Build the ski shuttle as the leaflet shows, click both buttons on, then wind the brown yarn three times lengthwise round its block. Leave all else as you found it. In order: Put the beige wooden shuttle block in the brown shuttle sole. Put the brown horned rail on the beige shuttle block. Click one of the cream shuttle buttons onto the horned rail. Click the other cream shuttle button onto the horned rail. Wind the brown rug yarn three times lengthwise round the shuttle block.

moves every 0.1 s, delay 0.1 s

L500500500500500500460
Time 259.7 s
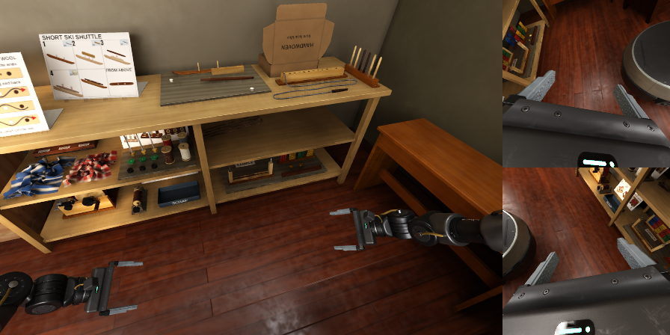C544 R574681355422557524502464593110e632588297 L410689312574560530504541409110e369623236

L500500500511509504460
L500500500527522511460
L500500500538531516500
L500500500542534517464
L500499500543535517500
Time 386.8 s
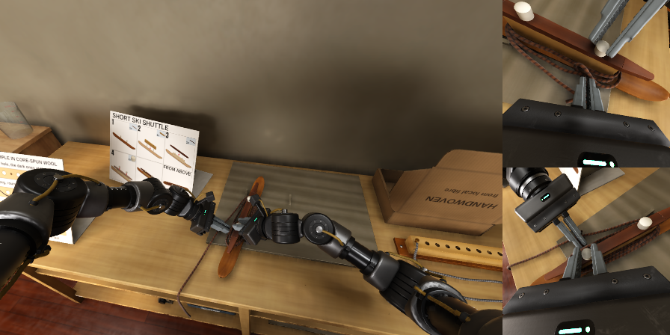C544 R488663350438564545559500581018e587633289 L480674355572569496494500400005e406582313

L515491529500488500500
L515495530501488500500
L515497530501489500500
L513499529500491500500
L513500526500492500500
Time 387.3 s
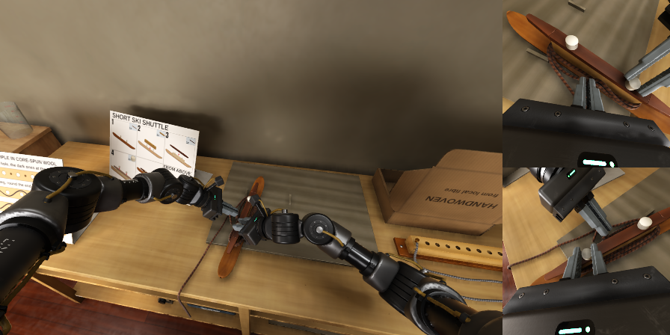C544 R488663350438564545559500581018e587633289 L488671370572569509513500401005e414585315

L510500522500493500500
L508500519501494501500
L506500517501495501500
L506500515500495500500
L503500510
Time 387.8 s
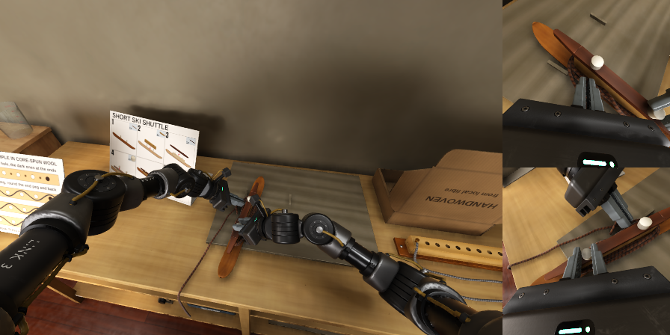C544 R488663350438564545559500581018e587633289 L492671380570570517523500403005e424587316

hold
hold
hold
hold
hold
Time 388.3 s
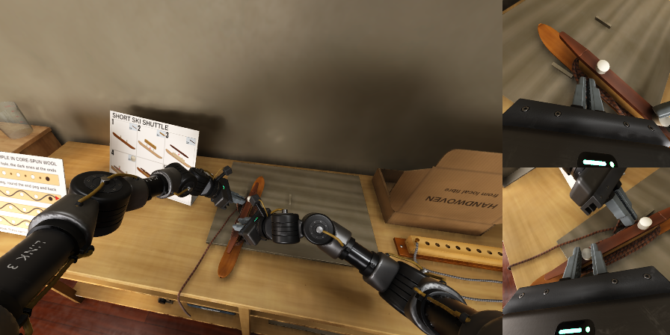C544 R488663350438564545559500581018e587633289 L492671381570569517524500403005e425588316

L501501502
L502503503
L503504504
L503503504500500500516
L501502503
hold
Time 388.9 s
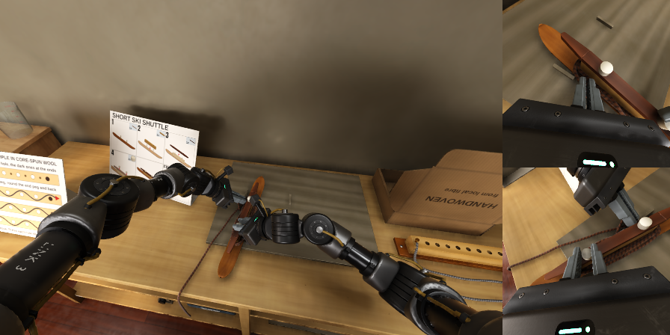C544 R488663350438564545559500581018e587633289 L493672383570569517524500403009e429590315

hold
L498497499
L486483494
L473470487500499500510
L465471475501495500500
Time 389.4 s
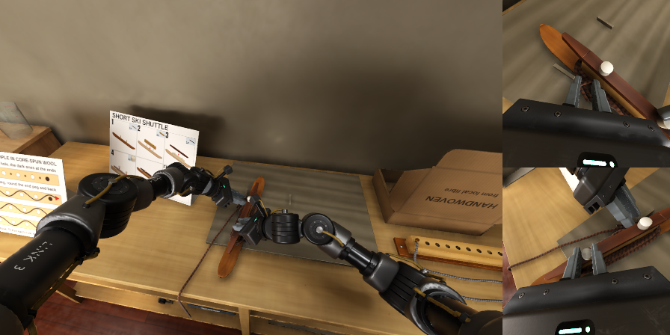C544 R488663350438564545559500581018e587633289 L489668381570570517524500403027e417583316

L467483462501491499500
L470493454500488499500
L474498451500488499500e444496475
L475502450500488499500
L474504449500488499500
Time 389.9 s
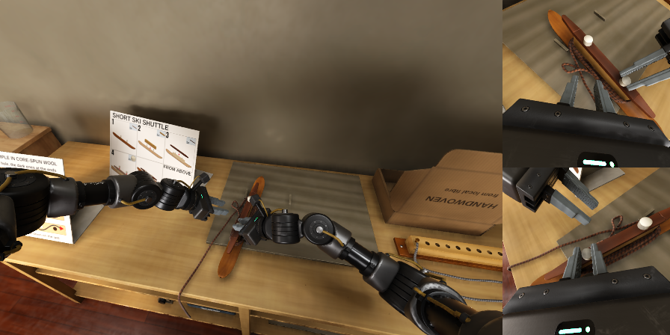C544 R488663350438564545559500581018e587633289 L474662361566569530541501409031e386578305

L474503450500488499500
L474503450500488499500
L474503450500488499500
L474504450500488499500e468511462
L474503451500488499500e472511461
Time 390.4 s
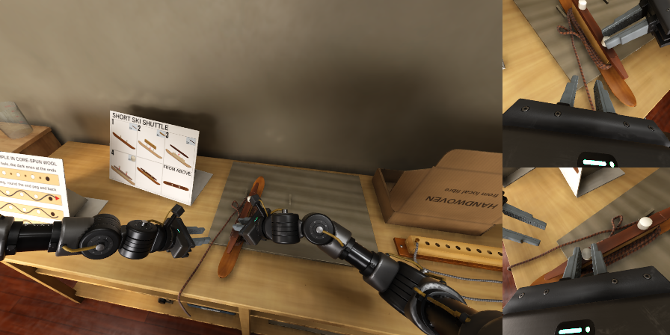C544 R488663350438564545559500581018e587633289 L460664335558568545560500420031e366584287

L474503450500487499500e473514456
L474504450501487499500e476517452
L476504454501489499500e480516453
L484502470500493500500
L494501489
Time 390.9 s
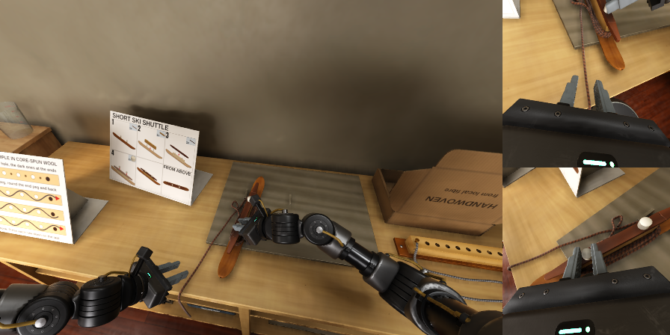C544 R488663350438564545559500581018e587633289 L447666311548567556576500435031e355590265

hold
hold
hold
hold
L510511510500498500496
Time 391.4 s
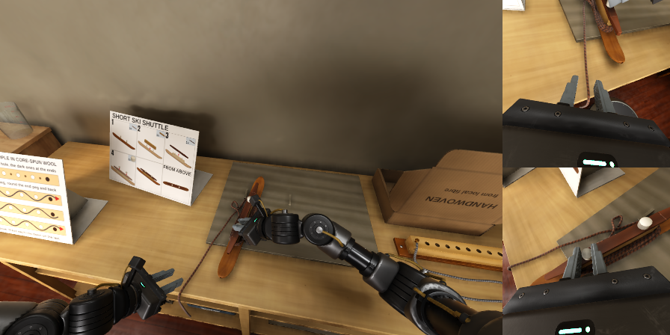C544 R488663350438564545559500581018e587633289 L446666310548567557577500436031e355591265

L520522521500495500500
L524526524500495500500
L519523520500496500500
L512518512
L506514507
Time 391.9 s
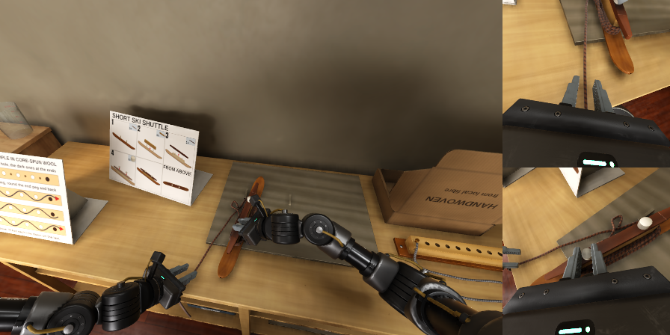C544 R488663350438564545559500581018e587633288 L455676318544567560581500441027e366601274

L502508503
L501503501
hold
L500500500500499500474
hold
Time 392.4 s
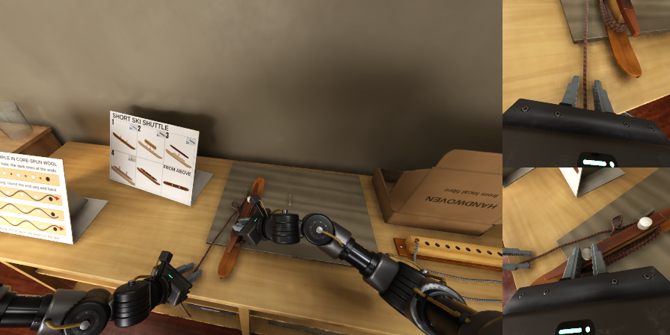C544 R488663350438564545559500581018e587633289 L456679320544567560581500441027e367603274

hold
hold
hold
hold
L501498499
L506492496500499500500
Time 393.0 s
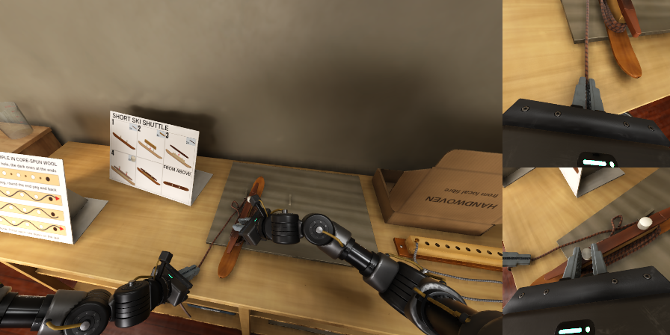C544 R488663350438564545559500581018e587633289 L456679320544567560581500442005e368603274

L512487493500498500500
L517486490500496500500
L518489489501495500500
L518493488501495500500e515521498
L516498487500495500500
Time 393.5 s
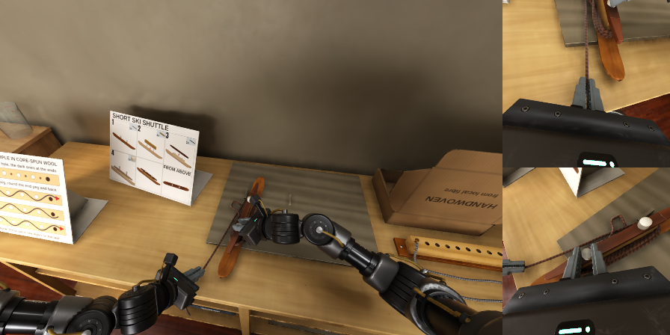C544 R488663350438564545559500581018e587633289 L463674316540567563584500446005e372609274

L513504490500495500500
L509509494500496500500
L505512496500497500500
L503512497500498500500
L502507498500498500500
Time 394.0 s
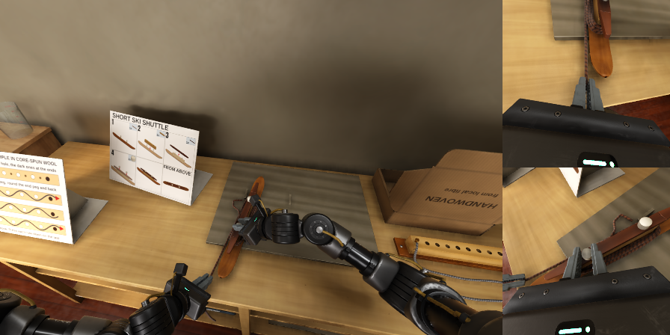C544 R488663350438564545559500581018e587633289 L468677312536567565588500452005e379618271

hold
L500500500
hold
hold
hold
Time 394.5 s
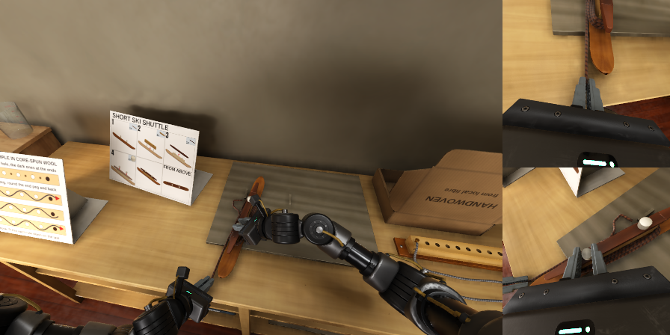C544 R488663350438564545559500581018e587633289 L468678311535567566588500453005e379619270

hold
hold
hold
hold
hold
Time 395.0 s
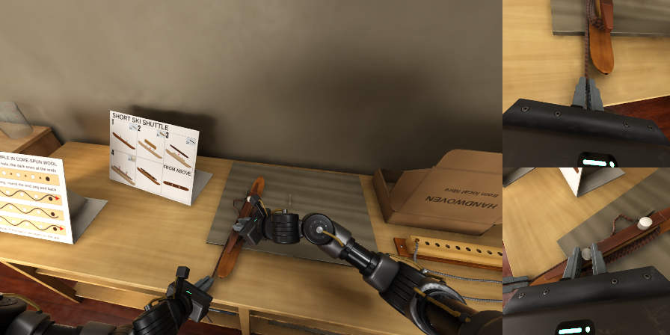C544 R488663350438564545559500581018e587633289 L468678311535567566588500453005e379619270

hold
hold
hold
hold
hold
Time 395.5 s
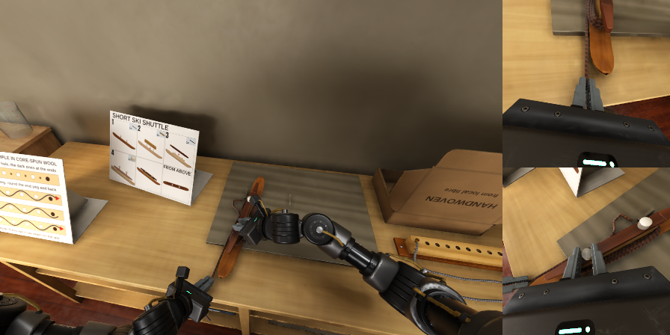C544 R488663350438564545559500581018e587633289 L468678311535567566588500453005e379619270

hold
hold
hold
hold
hold
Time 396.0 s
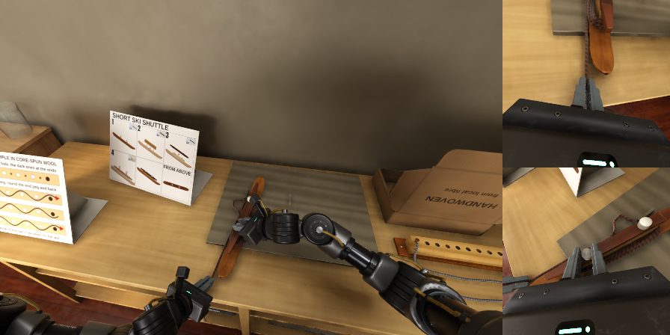C544 R488663350438564545559500581018e587633289 L468678311535567566588500453005e379619270

hold
hold
hold
hold
hold
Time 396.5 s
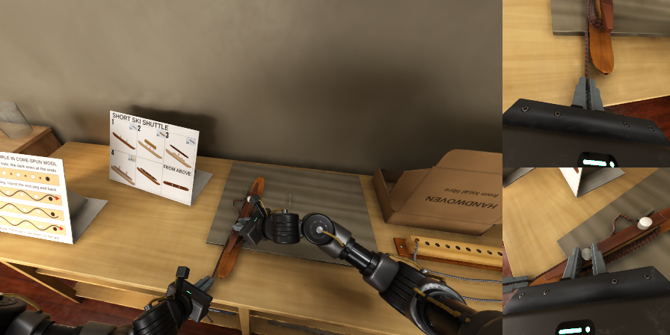C544 R488663350438564545559500581018e587633289 L468678311535567566588500453005e379619270

hold
hold
hold
hold
hold
